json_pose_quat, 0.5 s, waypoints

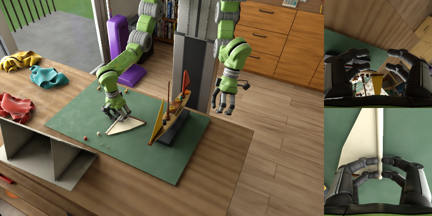R 539 -137 13, 0 15 -99, 0 -99 -15, 6, tips 18 -7 130, 18 15 131, -18 15 131, -18 -7 130. L 461 311 199, 43 0 -90, 78 50 37, 37, tips 19 27 131, 18 -26 131, -18 -26 131, -18 26 131. Base. Camera 1239 441 935, -65 -32 -69, -46 89 1
{"right": {"position": [0.539, -0.137, 0.013], "rotation": [0.076, -0.997, -0.002, 0.000], "gripper": 0.006, "thumb": [0.018, -0.007, 0.130], "index": [0.018, 0.015, 0.131], "middle": [-0.018, 0.015, 0.131], "ring": [-0.018, -0.007, 0.130]}, "left": {"position": [0.461, 0.311, 0.199], "rotation": [0.191, 0.488, 0.845, 0.109], "gripper": 0.037, "thumb": [0.019, 0.027, 0.131], "index": [0.018, -0.026, 0.131], "middle": [-0.018, -0.026, 0.131], "ring": [-0.018, 0.026, 0.131]}, "base": [0.000, 0.000, 0.000]}

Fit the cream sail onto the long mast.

{"right": {"position": [0.548, -0.134, 0.038], "rotation": [0.062, -0.998, -0.009, -0.016], "gripper": 0.000, "thumb": [0.018, -0.003, 0.127], "index": [0.018, 0.005, 0.126], "middle": [-0.018, 0.004, 0.125], "ring": [-0.018, 0.003, 0.125]}, "left": {"middle": [-0.018, -0.025, 0.130]}}
